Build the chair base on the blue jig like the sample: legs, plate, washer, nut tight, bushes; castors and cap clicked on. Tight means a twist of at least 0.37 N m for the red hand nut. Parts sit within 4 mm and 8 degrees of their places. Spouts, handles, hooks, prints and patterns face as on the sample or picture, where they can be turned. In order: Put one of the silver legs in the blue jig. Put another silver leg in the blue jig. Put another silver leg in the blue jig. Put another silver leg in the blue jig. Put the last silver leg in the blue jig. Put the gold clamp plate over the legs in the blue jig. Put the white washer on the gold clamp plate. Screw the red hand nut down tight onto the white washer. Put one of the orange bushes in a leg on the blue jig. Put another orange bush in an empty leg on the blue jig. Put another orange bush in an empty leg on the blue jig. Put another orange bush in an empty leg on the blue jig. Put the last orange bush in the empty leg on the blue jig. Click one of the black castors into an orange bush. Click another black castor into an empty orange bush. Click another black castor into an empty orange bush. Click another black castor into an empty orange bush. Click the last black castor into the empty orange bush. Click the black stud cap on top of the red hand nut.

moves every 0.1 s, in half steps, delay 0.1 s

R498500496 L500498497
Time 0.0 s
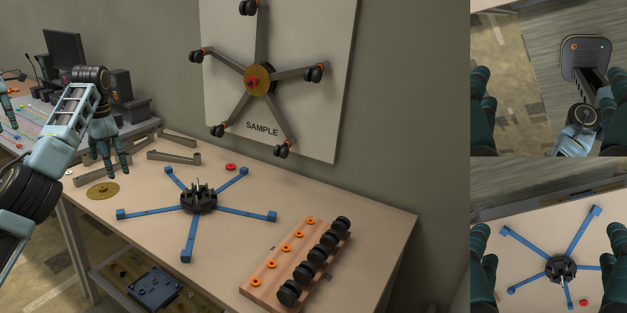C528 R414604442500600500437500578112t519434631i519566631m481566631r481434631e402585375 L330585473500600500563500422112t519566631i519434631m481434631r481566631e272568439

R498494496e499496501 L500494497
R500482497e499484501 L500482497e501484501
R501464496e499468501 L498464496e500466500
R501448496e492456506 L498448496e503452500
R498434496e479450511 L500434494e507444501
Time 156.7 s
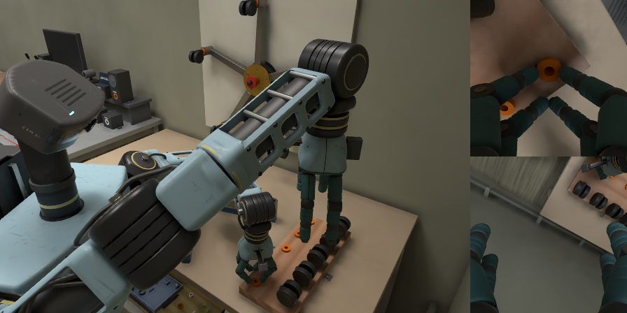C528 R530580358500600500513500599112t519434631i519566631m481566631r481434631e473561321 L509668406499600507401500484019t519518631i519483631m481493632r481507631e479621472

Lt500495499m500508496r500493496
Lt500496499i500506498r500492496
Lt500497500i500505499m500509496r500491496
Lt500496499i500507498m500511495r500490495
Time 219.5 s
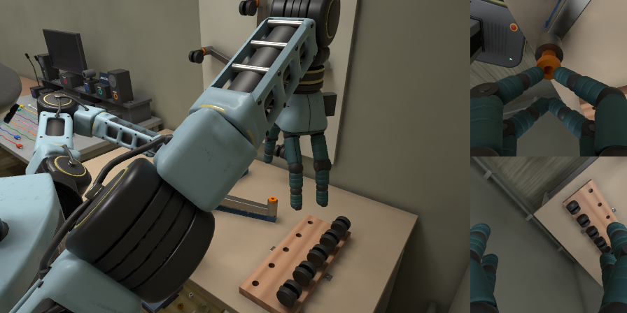C528 R520564358500600500479500598112t519434631i519566631m481566631r481434631e479546304 L463648425511597477588501547008t519512630i519488630m481495630r481505630e384573448

L499522499r500470478
L499528499
L500530497
L500532497
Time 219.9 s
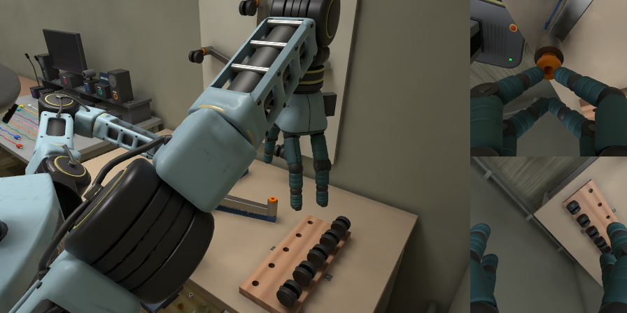C528 R520564358500600500479500598112t519434631i519566631m481566631r481434631e479546304 L463651425511597478589501547008t519512630i519488630m481495630r481505630e385573449

L500528497
L498524496
L498520496
hold
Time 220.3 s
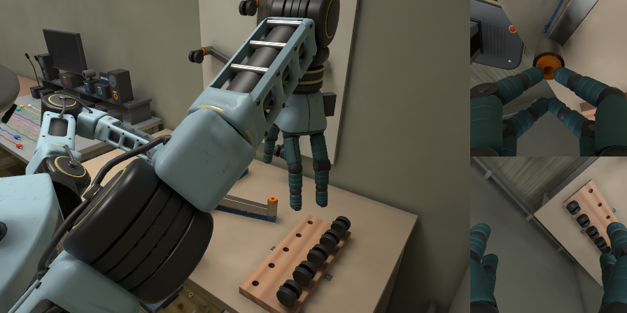C528 R519564358500600500479500598112t519434631i519566631m481566631r481434631e479546305 L463653425511597478588500547008t519512629i519488629m481495630r481505630e386574449

L500520497
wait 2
L499512499t500474485i500537474m500536470r500464469
L499506499t500473484i500538472m500537468r500463467
L499502499r500462467
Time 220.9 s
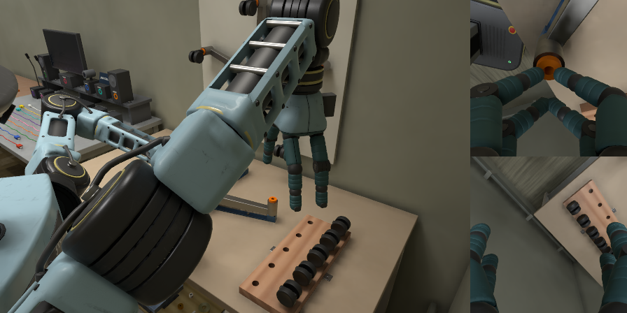C528 R519564358500600500479500598112t519434631i519566631m481566631r481434631e479546305 L463653425511597478588500547008t519512629i519488629m481495630r481505630e386574449

L499500499r500463468
L499498499t500480490i500531481m500528479r500472479
L499496499t500494498i500512495m500507495r500493495
L499494499t500504502i500496501m500489501r500511501
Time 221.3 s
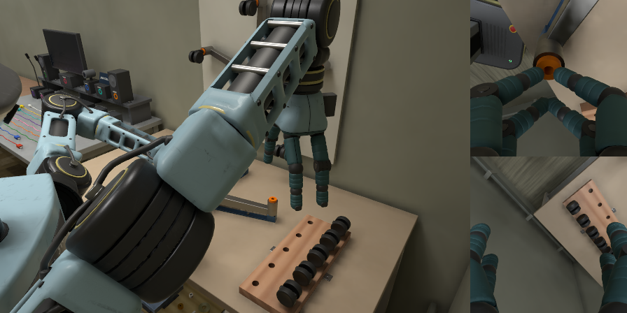C528 R520564358500600500479500598112t519434631i519566631m481566631r481434631e479546305 L463653425511597477588501547008t519512629i519488629m481495629r481505630e386574449

L499490499t500506502i500494502m500487502r500513501
L501480496t500507502i500493502m500489502
L508472494t500506501i500492501m500491501r500509501
L532470489501498499500t500516500i500484500m500482500r500517500
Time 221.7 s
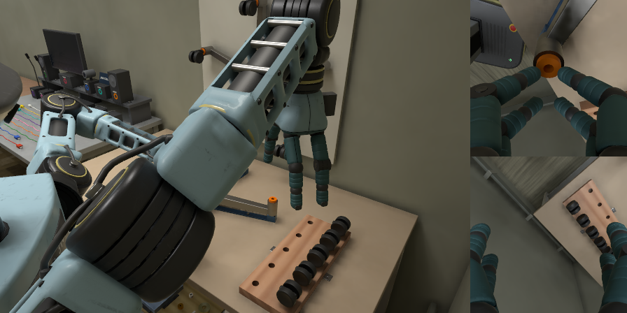C528 R520564358500600500479500598112t519434631i519566631m481566631r481434631e479546304 L463651425511597477588501547020t519518631i519482631m481484631r481517631e385573449

L560472482500494500500t500515500i500484500m500483500r500517500
L591480472501490501500
L613488465501486501500
L624498461501482501500
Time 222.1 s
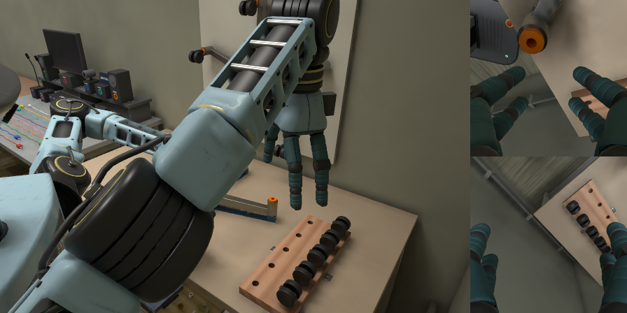C528 R520564358500600500479500598112t519434631i519566631m481566631r481434631e479546304 L474647422511597478587501550050t519533631i519467631m481467631r481533631e397583454

L628504460501478499500i500499500
L628508457501476499500
L627510458501476499500e629572480
L628512460501476499500
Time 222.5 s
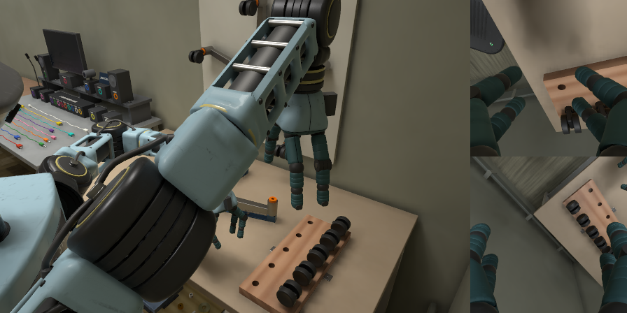C528 R520564358500600500479500598112t519434631i519566631m481566631r481434631e479545304 L496647416513597480580502560052t519534631i519466631m481466631r481534631e420599454

L628512460503476497500
L630512458503476497500
L627510458503476497500
L624506459501480499500
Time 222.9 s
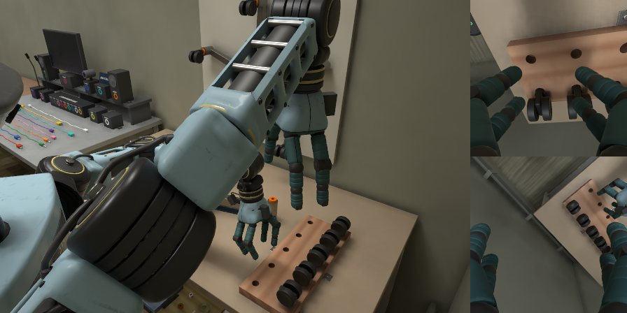C528 R520564358500600500479500598112t519434631i519566631m481566631r481434631e479545304 L518650409515597482571502570052t519534631i519466631m481466631r481534631e441606445

L616504462501482499500
L596502468503486497500
L570502477
L539500487
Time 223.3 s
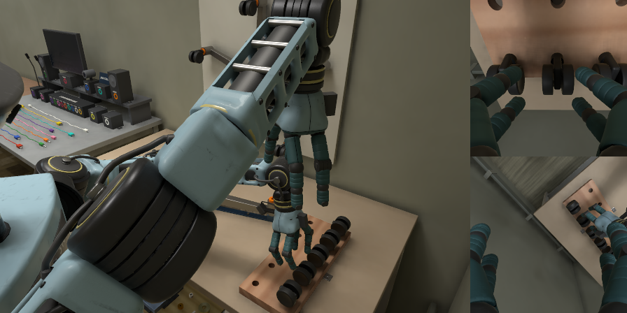C528 R520564358500600500479500598112t519434631i519566631m481566631r481434631e479545304 L537651403516597484564502577052t519534631i519466631m481466631r481534631e456606434

hold
L504498498500498497500
hold
hold
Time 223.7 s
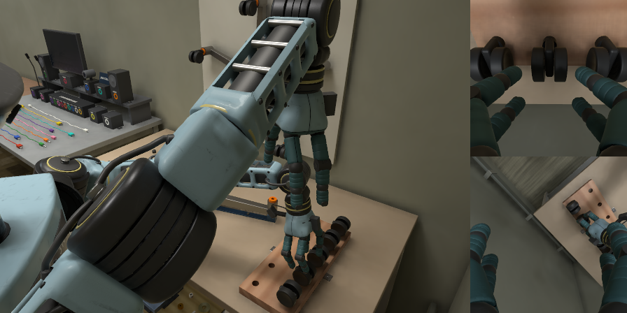C528 R520564358500600500479500598112t519434631i519566631m481566631r481434631e479545304 L541651402518597484563501578052t519534631i519466631m481466631r481534631e458606433

hold
L499510499501500499500
L499524499503498500500
L499540499
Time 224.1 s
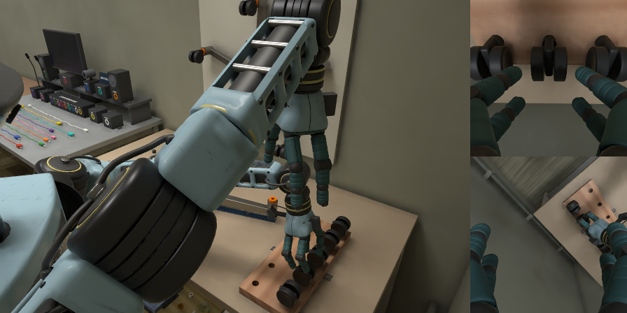C528 R520564358500600500479500598112t519434631i519566631m481566631r481434631e479545304 L541652402518597484562501578052t519534631i519466631m481466631r481534631e457607433

L497550497503498500500
L497548497
L497538497t500495500i500505500m500505500r500495500
L499522499
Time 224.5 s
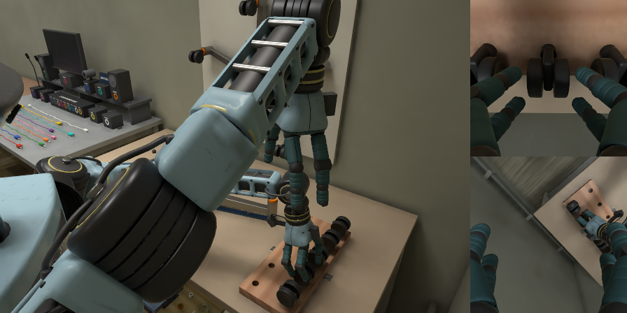C528 R520564358500600500479500598112t519434631i519566631m481566631r481434631e479545304 L541660402518597486562500579052t519534631i519466631m481466631r481534631e457610432

L499510499t500495500i500505500m500505500r500495500
L499504499t500495500i500505500m500505500r500495500
Lt500495500i500505500m500505500r500495500
Lt500500499i500501500m500501500r500499500
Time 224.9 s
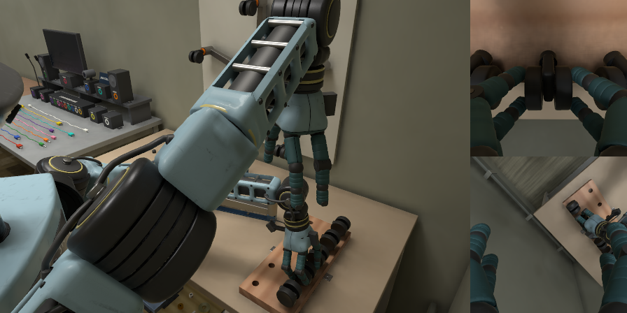C528 R520564358500600500479500598112t519434631i519566631m481566631r481434631e479545304 L541662402519597486562500579040t519528631i519471631m481471631r481528631e457610432

Lt500488497i500519495m500518495r500482496
Lt500476491i500536485m500536485r500465486
Lt500467485i500547473m500547473r500454474
L497488497
L497470497t500469486
L494450500500502500500r500456475
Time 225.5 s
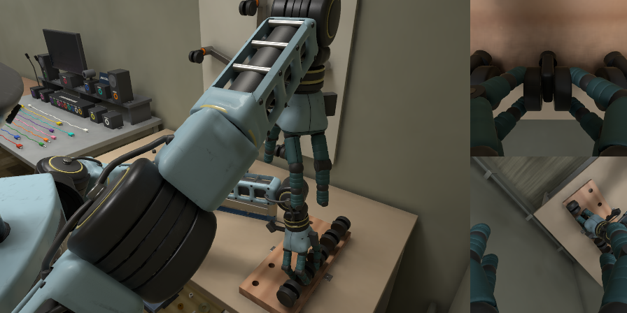C528 R520564358500600500479500598112t519434631i519566631m481566631r481434631e479545304 L541662402519597486562500579036t519525630i519473631m481473631r481526631e457610432

L490436505503510500500
L474436514504520501500
L455442526506532503500
L435452536507540504500
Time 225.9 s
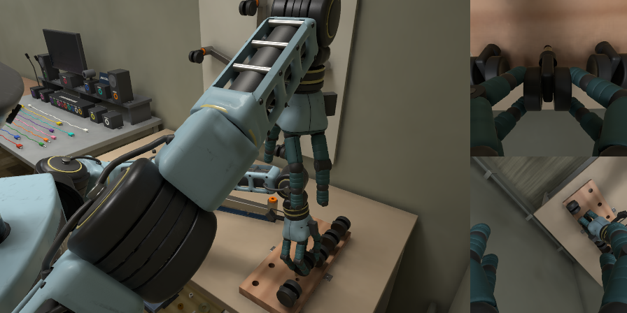C528 R520564358500600500479500598112t519434631i519566631m481566631r481434631e479545304 L538652404518597486567499574036t519525630i519473631m481473631r481526631e455606435

L421460545507546504500
L412468550507548504500
L403474553507548504500
L396478555507548504500
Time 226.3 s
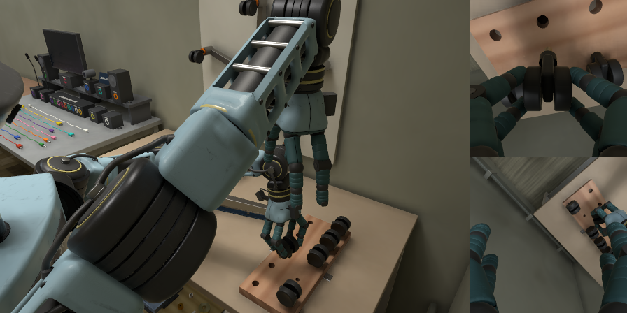C528 R520564358500600500479500598112t519434631i519566631m481566631r481434631e479545304 L525645412513598486584497554036t519525630i519473631m481473631r481526631e445603444

L391478555506548505500
L387480556505548507500
L384482557505548507500
L381484560505548507500
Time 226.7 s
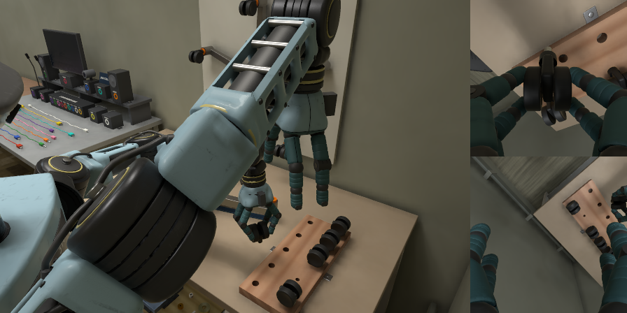C528 R520564358500600500479500598112t519434631i519566631m481566631r481434631e479545304 L507642422507599487596497529036t519525630i519473631m481473631r481526631e429598452

L378486560503548506500
L377486561502548507500
L374488561502550507500
L374490561502550507500
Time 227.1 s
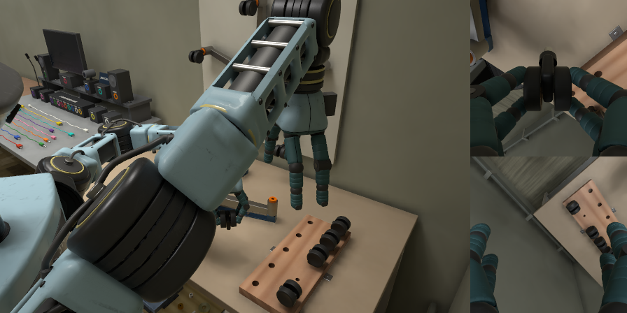C528 R520564358500600500479500598112t519434631i519566631m481566631r481434631e479546304 L487640433501599488600499501036t519525630i519473631m481473631r481526631e409590455

L373490560500550506500
L374492558499548507500
L374492558499548507500e401444467
L375492560497548506500
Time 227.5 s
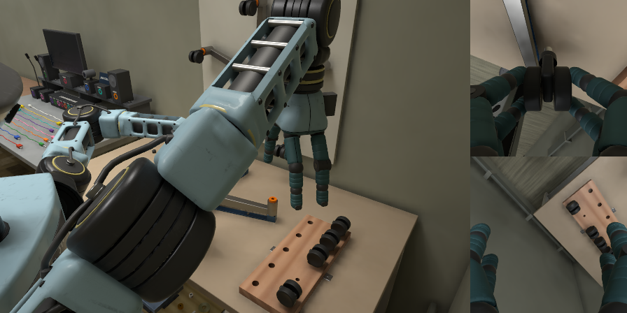C528 R520564358500600500479500598112t519434631i519566631m481566631r481434631e479546304 L466638443495599489596502473036t519525630i519473631m481473631r481526631e390578451

L375494560497548506500
L375496557496548507500
L377496556496548507500
L379496555495548506500
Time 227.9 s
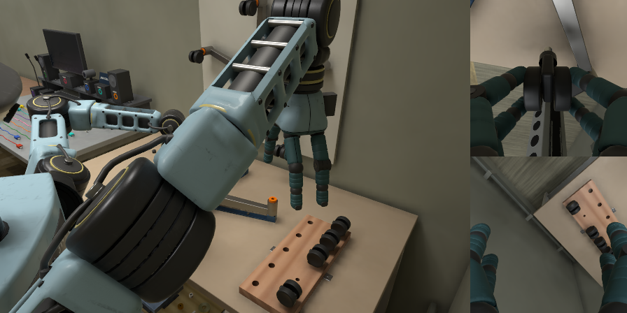C528 R520564358500600500479500598112t519434631i519566631m481566631r481434631e479545304 L445638454489599490585504447036t519525630i519473631m481473631r481526631e375570443

L381498554495548506500
L384498554495548506500t500470487
L385500552493548507500e458490460
L386500551493548507500
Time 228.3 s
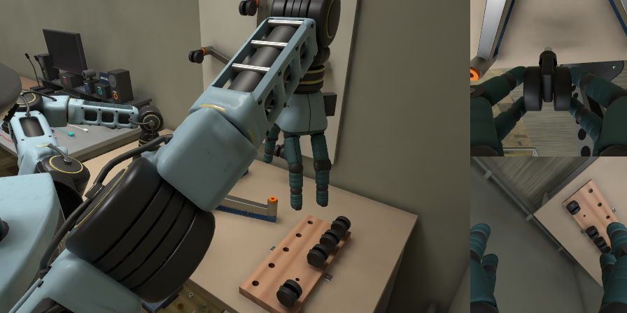C528 R520564358500600500479500598112t519434631i519566631m481566631r481434631e479546304 L425637463483598490566504425036t519525630i519473631m481473631r481526631e366566435

L388502549493548507500
L392502548493546507500
L397504545492546506500
L411504538492540506500
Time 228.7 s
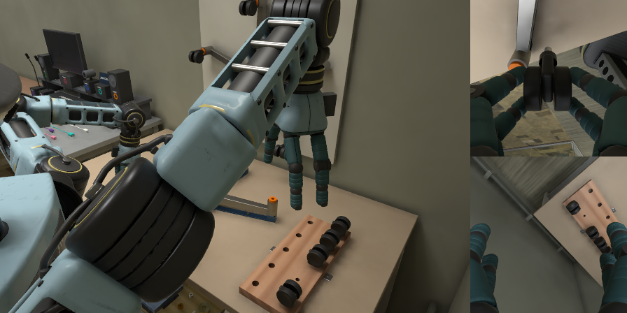C528 R520564358500600500479500598112t519434631i519566631m481566631r481434631e479546304 L406638472477597491543502410036t519525630i519473631m481473631r481526631e361565429

L428504529495534506500
L450504519496522504500
L474500508499512504500
L490500502
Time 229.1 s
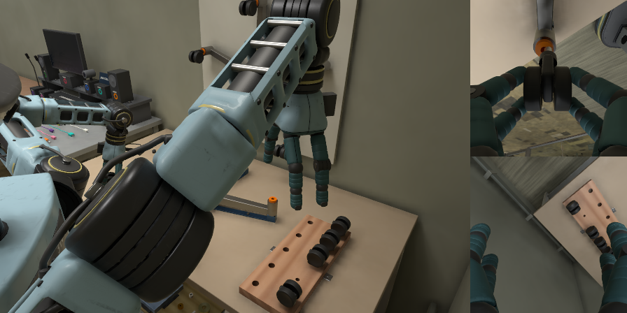C528 R520564358500600500479500598112t519434631i519566631m481566631r481434631e479546304 L395639477473596492526499403036t519525630i519473631m481473631r481526631e360565427

hold
hold
hold
L500504497
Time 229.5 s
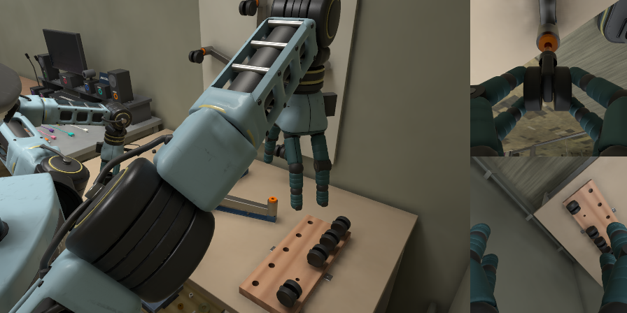C528 R520564358500600500479500598112t519434631i519566631m481566631r481434631e479546304 L394639478472596492525499403036t519525630i519473631m481473631r481526631e360564427

L500510497503498500500
L500512497
L500512497
L498512496e497512503
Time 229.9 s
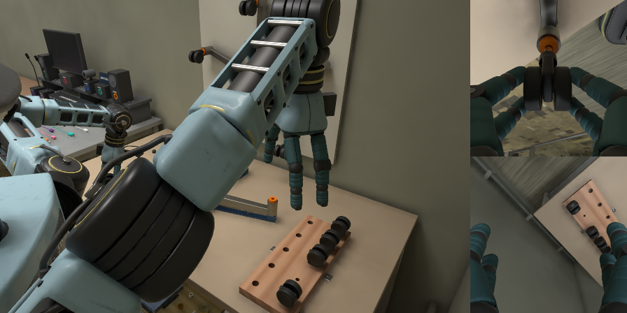C528 R520564358500600500479500598112t519434631i519566631m481566631r481434631e479546304 L394641478472596493526500403036t519525630i519473631m481473631r481526631e360565428

L498512496e497512503
Le499508501
L499502499
hold
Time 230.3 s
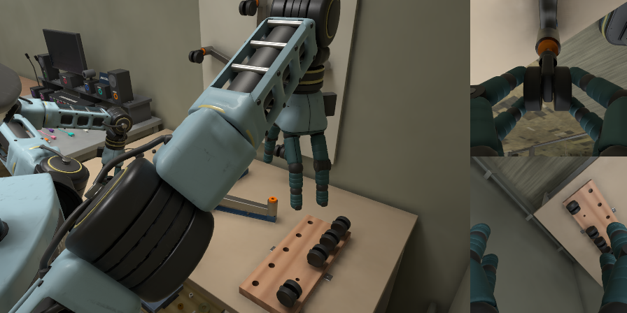C528 R520564358500600500479500598112t519434631i519566631m481566631r481434631e479546305 L394643478472596493526500403036t519525630i519473631m481473631r481526631e360566428

hold
hold
L497506497
L497514497
L499520499
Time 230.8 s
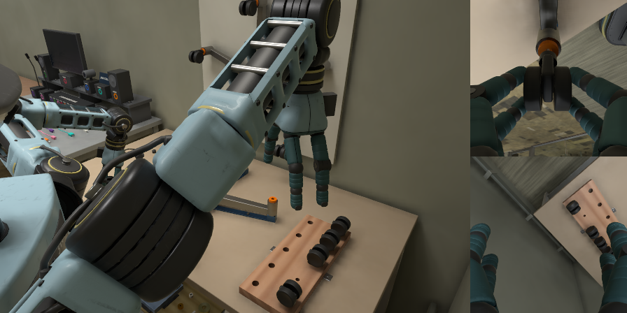C528 R520564358500600500479500598112t519434631i519566631m481566631r481434631e479546305 L394644478472596493526501403036t519525630i519473631m481473631r481526631e360566428

L499520499
L497518497
L497518497
L497522497
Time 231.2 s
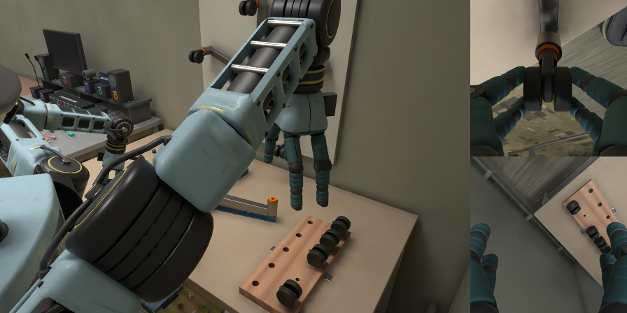C528 R520564358500600500479500598112t519434631i519566631m481566631r481434631e479546305 L394646478472596494526501403036t519525630i519473631m481473631r481526631e360566429

L497526497t500471488r500456474
L497526497t500470486i500546474r500456475
hold
hold
hold
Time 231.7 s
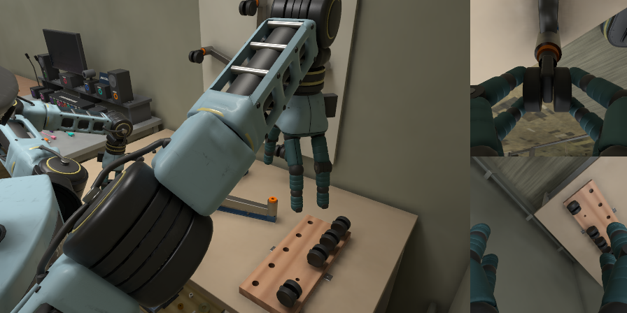C528 R520565357500600500479500598112t519434631i519566631m481566631r481434631e479546305 L394646477472596494526502403036t519525629i519473631m481473631r481525630e361567429

L497516500
L497508500
L500500500
L500496500
L499494499499500499500
